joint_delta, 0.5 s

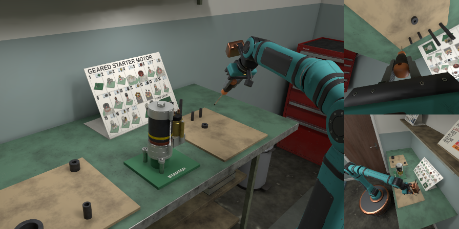R joints 44 -11 104 12 52 -16, 529 -399 207, 52 -27 -81, 52 85 5, 31. Base. Camera 8 739 654, 52 -73 -44, -80 -59 4

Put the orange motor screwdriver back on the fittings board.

R604533559781469031490 B500500500
